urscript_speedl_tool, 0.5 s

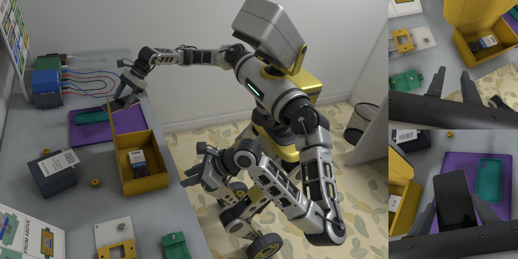R -247 691 944, -49 76 -42, -65 0 76, 69. L 23 646 529, -67 72 19, 27 0 96, 30. Base. Camera 817, 4 66 75, 100 -7 0

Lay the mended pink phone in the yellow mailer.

speedl(in_tool([-0.009, -0.111, -0.022, 0.46, 0.00, -0.55]), a=5) # right
rq_move(117) # right
speedl(in_tool([0.000, 0.000, 0.000, 0.00, 0.00, 0.00]), a=5) # left
rq_move(186) # left
set_base([0.000, 0.000, 0.000])
